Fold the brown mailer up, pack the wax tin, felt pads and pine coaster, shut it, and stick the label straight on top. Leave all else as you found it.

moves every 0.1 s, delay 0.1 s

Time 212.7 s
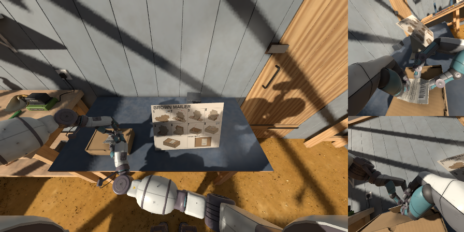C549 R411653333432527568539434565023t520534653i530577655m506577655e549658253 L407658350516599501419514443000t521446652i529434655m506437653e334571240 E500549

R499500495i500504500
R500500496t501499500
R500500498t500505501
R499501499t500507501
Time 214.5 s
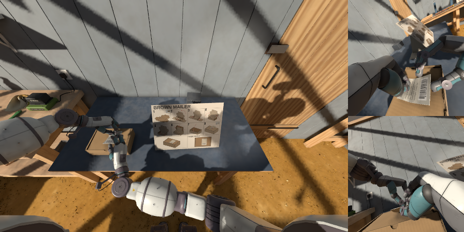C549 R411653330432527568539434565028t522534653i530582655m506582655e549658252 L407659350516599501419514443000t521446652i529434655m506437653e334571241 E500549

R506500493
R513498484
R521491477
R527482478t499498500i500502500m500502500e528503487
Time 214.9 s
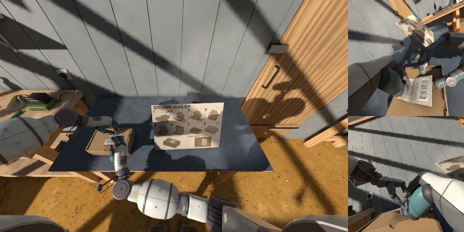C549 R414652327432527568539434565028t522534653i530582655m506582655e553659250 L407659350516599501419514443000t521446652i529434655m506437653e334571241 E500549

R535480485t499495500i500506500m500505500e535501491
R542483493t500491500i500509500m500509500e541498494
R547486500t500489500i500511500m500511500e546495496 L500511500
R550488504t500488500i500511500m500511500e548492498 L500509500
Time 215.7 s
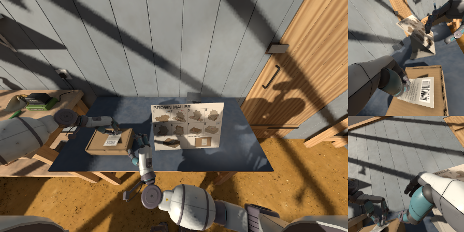C549 R451639320432528568538434565061t521518653i530599655m506598655e589655243 L407658350516599501419514443000t521446652i529434655m506437653e334571240 E500549

R529494502 Li500511496
R509499502
hold
hold
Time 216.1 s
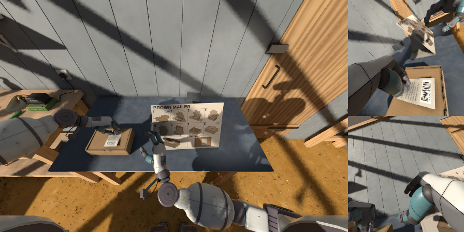C549 R464635321432527568538434565062t521517653i530599655m506599655e602650242 L407658350516599501419514443000t521446652i530434655m506438653e333571240 E500549

hold
hold
R500501500
hold
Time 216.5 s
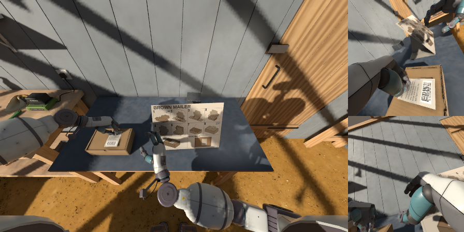C549 R464635321432527568539434565062t521517653i530599655m506599655e602650242 L407658350516599501419514444000t521446652i530434655m506438653e334571240 E500549

hold
R500501500
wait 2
L499505496499497502500
L499505490498491505500
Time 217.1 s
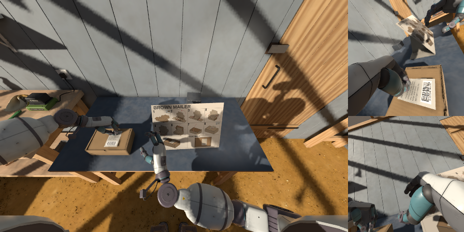C549 R465635320432527568539434565062t521517653i530599655m506599655e602650242 L407658350516599501419514444000t521446652i530434655m506438653e334571240 E500549

L500504484498487506500t502487495i499512495
L500504480498486506500
L500504476498485505500
L499503474499485505500
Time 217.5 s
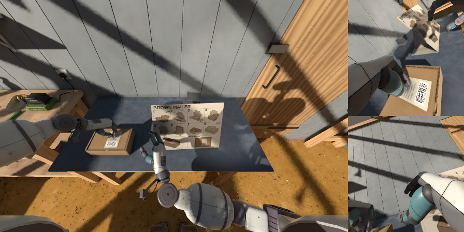C549 R465635320432527568539434565062t521517653i530599655m506599655e602650242 L407658344508600501428506431000t520445652i530434655m506437653e332564236 E500549

L499503472499485504500
L500503472499485503500
L506502478499488503500
L516502489
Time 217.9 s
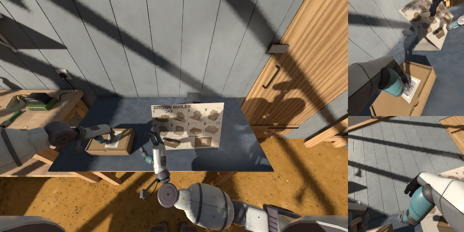C549 R465635320432527568539434565062t521517653i530599655m506599655e603650242 L406659333502600500445501416000t521446652i530434655m506437653e330554230 E500549

L517503504
L509504519499500500500
L502505529
L499505532t502492498i499506498m500501500
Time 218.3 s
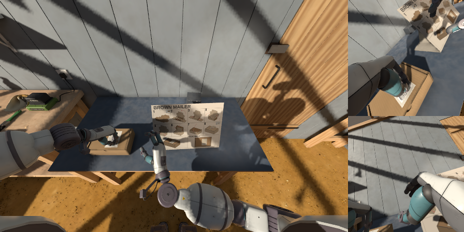C549 R465635320432527568539434565062t521517653i530599655m506599655e602650242 L412659334501600500450500414000t520446652i530436654m506438653e330558232 E500549

L498505532t502494498i499504498m499500500
L498506532t503487496i499508497m500502499
L492506526
L482506514t503485494i499510496
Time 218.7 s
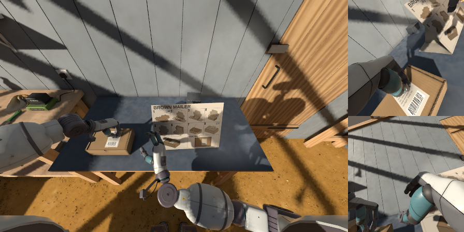C549 R465635321432527568539434565062t521517653i530599655m506599655e602650242 L412659347501600499449500414000t520448653i530436654m506438653e333568239 E500549

L475505505t502488496i499508497
L472503500
L476502493t503487495i499510496
L487502481t503488496i499509497
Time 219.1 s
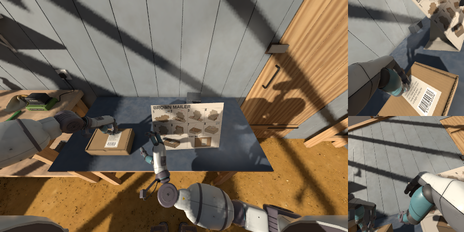C549 R465636320432527568539434565062t521517653i530599655m506599655e602650242 L404658350501600500449500414000t520446652i530435655m506438653e332566238 E500549

L496502472t503489496m500502499
L500501468
L500501467t502490497i500509497
L500501468t502491497m500501499
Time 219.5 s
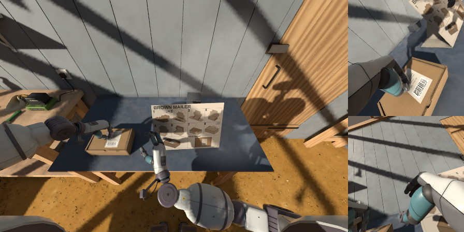C549 R465635320432527568539434565062t521517653i530599655m506599655e603650241 L401658340501600500450500414000t520446652i530434655m506437653e330556232 E500549

L500501476t502495499i500505498m501500500
L500501489t501501500i500501499m500498501
Lm500499501
L500501500
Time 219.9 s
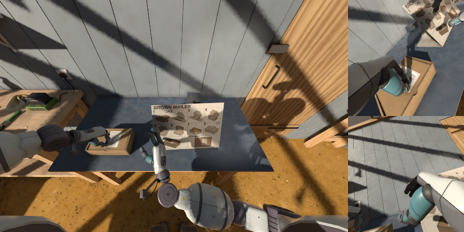C549 R465635320432527568539434565062t521517653i530599655m506599655e603650242 L401658331500600500450500414000t520447653i530434655m506437654e329548228 E500549

Lt501499499i500503499
L499498500t501498499
L494486500t501501500i500499500m500498500
L487475500500499499500t501503500
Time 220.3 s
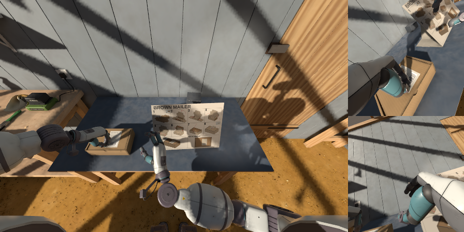C549 R465635320432527568539434565062t521517653i530599655m506599655e603650241 L401658330500600500450500414000t520448652i531434655m506436654e329548227 E500549

L477473504500497498500t500508500i500494500m500493500
L468477509500495497500t500511500i500490500m500491500
L458483513500493495500t500512500i500488500m500488500
L452487516500491494500t501512500i500488500m500488500
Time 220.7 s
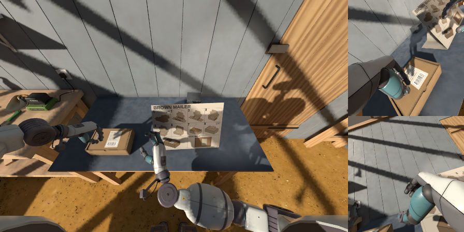C549 R465635320432527568539434565062t521517653i530599655m506599655e602650242 L391648333503600500453501412005t520455652i531429655m506430654e329537224 E500549

L449488517500490493500t501511500i500489500m500488500
L449487518500490493500t501511501i499490500m500489500
L449487518500490494500t500511501i499490500m500489500
L450488516500490494500t500511501i499489500m500489500
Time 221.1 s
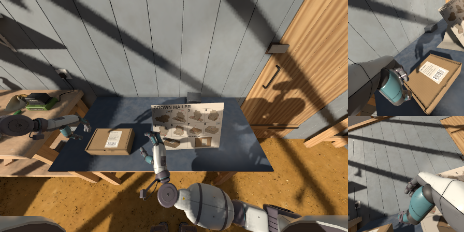C549 R465636320432527568539434565062t521517653i530599655m506599655e603650241 L371642340513599501467505406033t521468653i530415655m506416654e329531221 E500549

L450488516500490494500t500512500i500489500m500489500
L449488517500489494500m500492500
L449489517500489494500
L454489515500491494500
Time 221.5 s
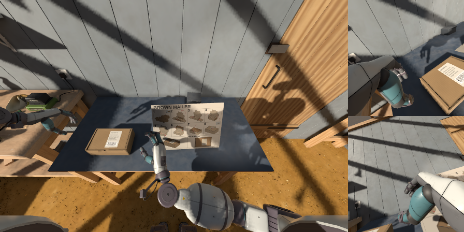C549 R465636320432527568539434565062t521517653i530599655m506599655e603650242 L349636348522598503482507402059t521481653i530402655m506402654e329533221 E500549

L472493509501494497500
L490498503
hold
L501500500500500500500
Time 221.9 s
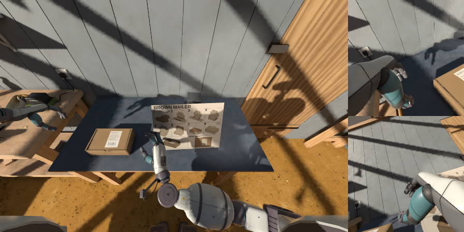C549 R465636320432527568539434565062t521517653i530599655m506599655e603650241 L336633352527596506491509401062t521483653i530401655m506401654e329536222 E500549

hold
hold
hold
hold
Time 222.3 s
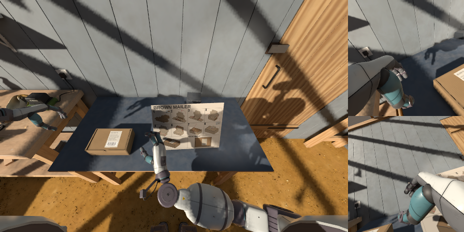C549 R465636320432527568539434565062t521517653i530599655m506599655e603650241 L336633352527596506491509401062t521483653i530401655m506401654e329536222 E500549

R500500500
hold
hold
hold
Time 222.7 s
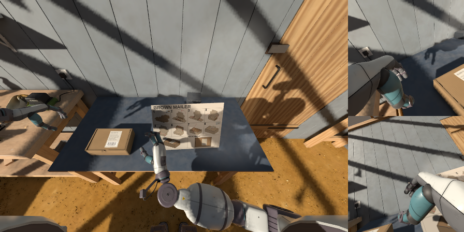C549 R465636320432527568539434565062t521517653i530599655m506599655e602650241 L336633352527596506491509401062t521483653i530401655m506401654e329536222 E500549

hold
hold
hold
hold
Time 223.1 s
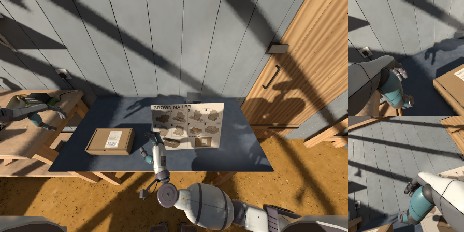C549 R465636320432527568539434565062t521517653i530599655m506599655e603650241 L336633352527596506491509401062t521483653i530401655m506401654e329536222 E500549

done
